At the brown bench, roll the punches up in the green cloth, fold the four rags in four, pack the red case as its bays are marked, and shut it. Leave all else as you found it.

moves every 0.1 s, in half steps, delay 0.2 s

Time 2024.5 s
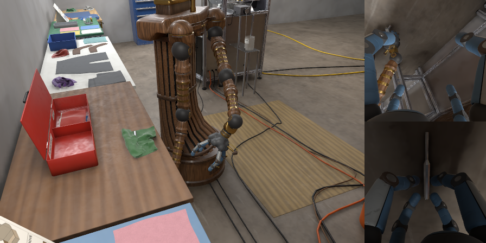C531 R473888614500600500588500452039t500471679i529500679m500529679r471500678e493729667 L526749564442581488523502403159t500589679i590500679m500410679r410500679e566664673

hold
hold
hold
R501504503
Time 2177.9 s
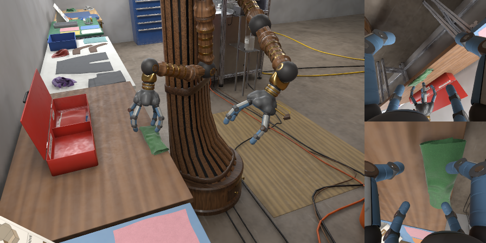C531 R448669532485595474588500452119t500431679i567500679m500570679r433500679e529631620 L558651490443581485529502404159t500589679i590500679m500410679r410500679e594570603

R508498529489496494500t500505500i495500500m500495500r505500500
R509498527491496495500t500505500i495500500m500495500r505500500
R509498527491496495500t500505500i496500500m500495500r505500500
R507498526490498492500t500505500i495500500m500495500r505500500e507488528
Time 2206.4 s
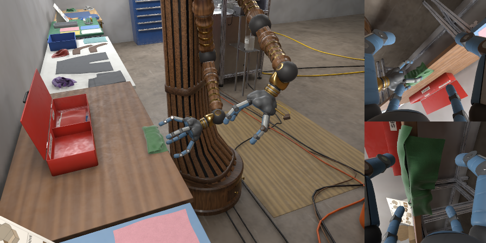C531 R476693535409524467540569439160t500410679i590500679m500590679r411500679e532621646 L558651490443581485529502404159t500589679i590500679m500410679r410500679e593570603

R470496493
R471496491
R471498491
R471498491
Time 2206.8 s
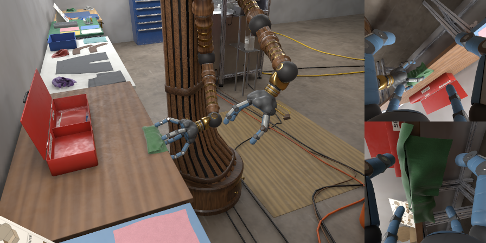C531 R470693533408521466538569439160t500410679i590500679m500590679r411500679e531622644 L558651490443581485529502404159t500589679i590500679m500410679r410500679e594570603

R471498491
R474496495t500503500i497500500m500498500r502500500
R485492499t500504500i496500500m500497500r505500500
R496490500t500508500i491500501m500492501r510500501e506500500
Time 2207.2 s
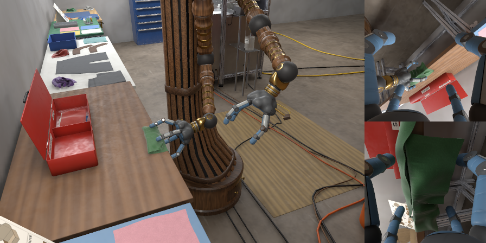C531 R464693530408521466538569439160t500410679i590500679m500590679r411500679e529623643 L558651490443581485529502404159t500589679i590500679m500410679r410500679e593570603

R501490503t500503500i497500500m500497500r503500500e508500501
R500488504i496500500m500497500r504500500e506498502
R500488504t500505500i489500500m500490500r511500500
R499488502t500502500i496500500m500497499r504500500
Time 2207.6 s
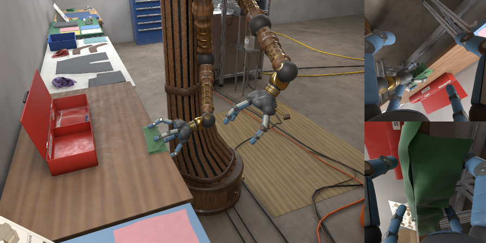C531 R462692530408521466538569439148t500417679i583500679m500584680r417500679e530623643 L558651490443581485529502404159t500589679i590500679m500410679r410500679e594570603

R499488502t500503500m500497499
R499488502t500502500i500500499m500498500r499500500
R501488503t500503500i499500500m500497500r501500500
R501488503t500504500i496500500m500495500r504500500
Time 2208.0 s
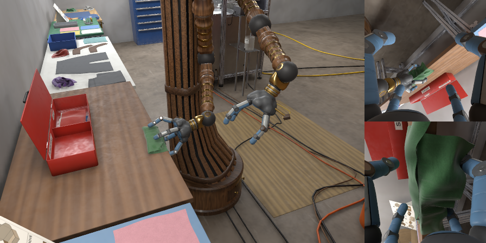C531 R462689530408521466539569439140t500419679i578500679m500579679r423500679e530622644 L558651490443581485529502404159t500589679i590500679m500410679r410500679e593570603

R499488502t500504500
R500488504t500504500i495500500m500495500r505500500
R510488508t500505500i496500500m500496500r504500500
R520488510t500504500i496500500m500496500r504500500
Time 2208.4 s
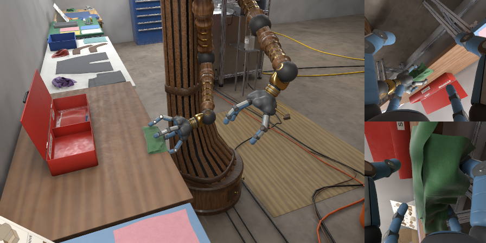C531 R462687530408521466538569439132t500424679i575500679m500575679r425500679e531622645 L558651490443581485529502404159t500589679i590500679m500410679r410500679e593570603

R520490510t500501500
R516494508t500505499i491500499m500491499r509500499
R512494507t500502500i498500500m500498500r502500500
R511492506t500506499i492500499m500492499r508500499
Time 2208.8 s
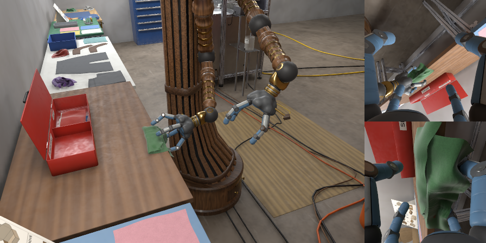C531 R466685531408521466539569439123t500428679i571500679m500571679r429500679e531621647 L558651490443581485529502404159t500589679i590500679m500410679r410500679e593570603

R507486505t500499500i503500500m500503500r496500500
R503480503
R501478503
R501478503
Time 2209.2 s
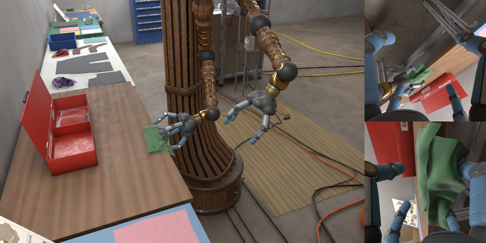C531 R468683532408521466538569439112t500433678i565500678m500565678r435500678e531620648 L558651490443581485529502404159t500589679i590500679m500410679r410500679e593570603

R501478503
R501476503e509496505
R503476503
R504476506
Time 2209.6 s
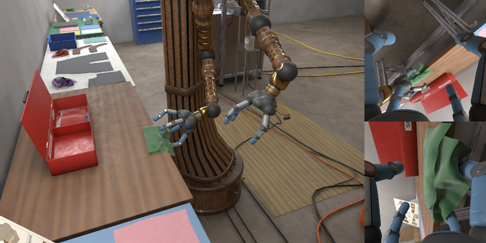C531 R469678532408521466539569439119t500430678i569500678m500569678r430500678e532619650 L558651490443581485529502404159t500589679i590500679m500410679r410500679e593570603

R504476506
R504480506
R503486503
hold
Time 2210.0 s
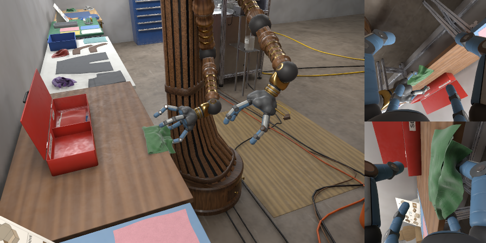C531 R470673533408521466539569439119t500430678i569500678m500569678r430500678e533618652 L558651490443581485529502404159t500589679i590500679m500410679r410500679e593570603

hold
hold
hold
hold
R497488503t500498500i503500500m500503500r498500500
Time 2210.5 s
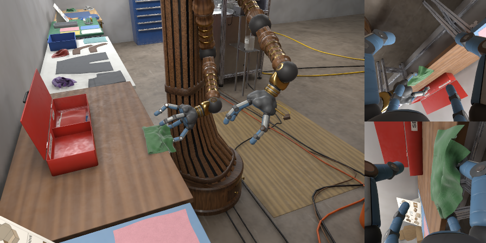C531 R470672533408521466538569439119t500430678i569500678m500569678r430500678e533617653 L558651490443581485529502404159t500589679i590500679m500410679r410500679e593570603

R496478500
R496474500499500497500t500496500i504500500m500504500r496500500
R495474502500500496500t500498500r498500500
R489478500502500494500t500497500i504500500m500504500r496500500
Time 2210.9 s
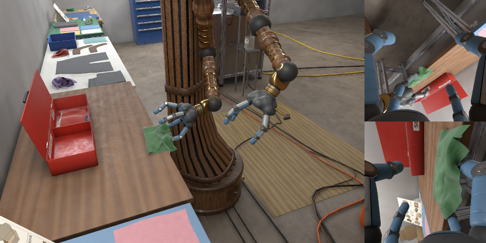C531 R470669532408522466539569439123t500429678i571500678m500571678r429500678e533617654 L558651490443581485529502404159t500589679i590500679m500410679r410500679e593570603

R484482498503500493500r498500500e511500500
R481482495503500493500t500496500i504500500m500504500r496500500
R481482495503500493500t500498500i502500500m500502500r498500500
R479486494504500491500t500497500i503500500m500503500r496500500
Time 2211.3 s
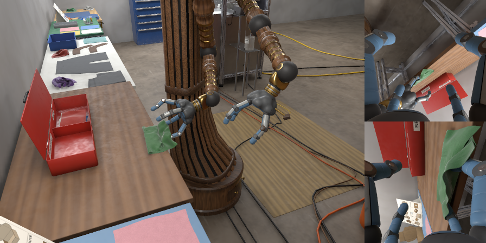C531 R467665532409527467542568440130t500425678i575500678m500575678r425500678e534616655 L558651490443581485529502404159t500589679i590500679m500410679r410500679e594570603

R476488495504500489500r498500500
R476488495503500486500t500496500i503500500m500504500r496500500
R479490494503500486500
R486494497
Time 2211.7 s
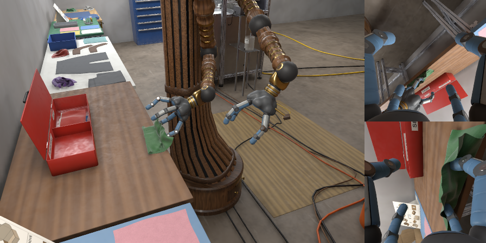C531 R462662530412534468547566442136t500422678i578500679m500578678r422500679e535616654 L558651490443581485529502404159t500589679i590500679m500410679r410500679e594570603

hold
hold
hold
hold
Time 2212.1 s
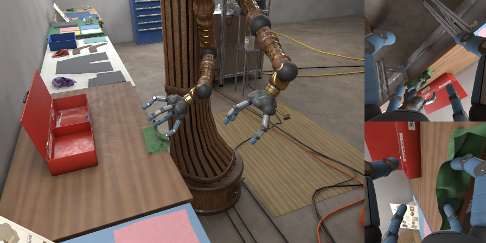C531 R460662529414539468550565443141t500420678i579500679m500580678r420500679e535617653 L558651490443581485529502404159t500589679i590500679m500410679r410500679e594570603

hold
hold
hold
hold
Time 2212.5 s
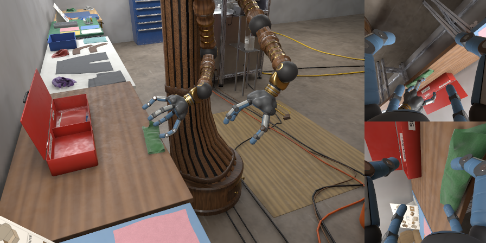C531 R460662529414539468550565443141t500420678i579500679m500580678r420500679e535617654 L558651490443581485529502404159t500589679i590500679m500410679r410500679e594570603

hold
R493490502504500489500t500502500i499500500m500498500r501500500
R489482500508500478500t500503500i498500500m500497500r503500500
R486478497510500474500t500505500i494500500m500494500r506500500
R485480499508500473500t500502500i497500500m500497500r503500500
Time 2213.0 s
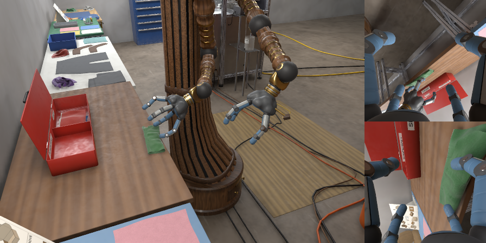C531 R460662529414540468551565443141t500420678i579500679m500580678r420500679e535617653 L558651490443581485529502404159t500589679i590500679m500410679r410500679e594570603

R481490506505498470500t500501500i496500500m500496500r504500500e502508484
R476498512501496468500t500507500i489500500m500489500r511500500
R475502516497496467500t500501500i499500500m500499500r501500500
R474502518497496467500t500506500i493500500m500493500r507500500
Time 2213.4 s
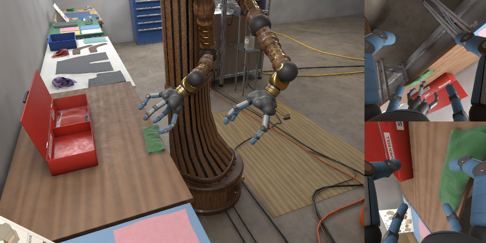C531 R457659529426561471565555448133t500423678i575500679m500576678r424500679e535619650 L558651490443581485529502404159t500589679i590500679m500410679r410500679e594570603

R472502517497496467500t500502500i500500501m500500501r500500501
R473502515497496467500i496500500m500496500r504500500
R474502514497496467500t500507500i488500499m500488499r512500499
R475504516497496467500t500505500i496500500m500496500r504500500e486520463
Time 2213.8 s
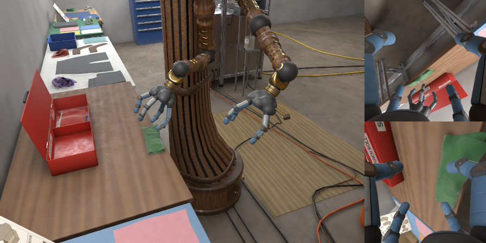C531 R452660532444576468578536449120t500429679i569500679m500569679r431500679e533619649 L558651490443581485529502404159t500589679i590500679m500410679r410500679e594570603

R473504515497496467500t500501500e487524455
R475504516497496467500t500504500i496500500m500495500r505500500
R483506522493496472500t500503500i501500500m501500500r500499500
R490510526487494478500t500502500i499500500m500499500r501500500
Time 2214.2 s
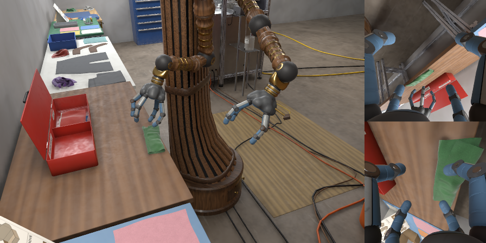C531 R447661535465587465586515451110t500434679i563500679m500563679r437500679e530623643 L558651490443581485529502404159t500589679i590500679m500410679r410500679e594570603

R493512530484494481500t500502500
R493512531484494481500t500502500i498500500m500499500r501500500e521502491
R493512530485494482500t500502500i496500500m500496500r504500500e525508473
R492512527485496482500t500506499i490500498m500490498r510500498e516508474
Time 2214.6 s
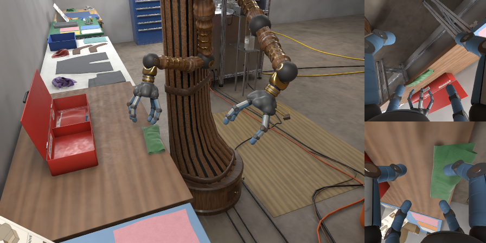C531 R445664539483589457589495455105t500437679i562500679m500562679r438500679e529624641 L558651490443581485529502404159t500589679i590500679m500410679r410500679e594570603

R492512527484496481500t500501500i499500500m500499500r501500500e511510472
R491512531484494481500t500505499i494500499m500494499r506500499e507514464
R493512530485494482500t500501501i502500501m500502501r498500501e500514466
R493512530485494482500t500502500i497500500m500497500r503500500e492512471
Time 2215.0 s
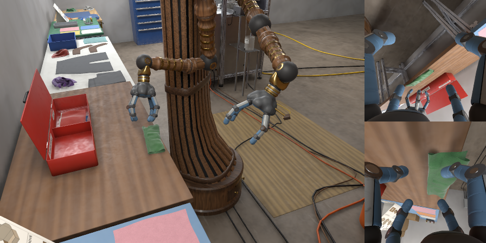C531 R444666544497584446589478460095t500441678i556500678m500556678r444500678e534626636 L558651490443581485529502404159t500589679i590500679m500410679r410500679e593570603

R491514529484494481500t500500501i501500501m500501501r499500501e487512465
R491514529484494481500t500502500i497500500m500497500r503500500e484512464
R494512528485494482500t500506499i491500498m500491498r509500498
R495512526487494482500t500501500i498500500m500498500r502500500e474508484
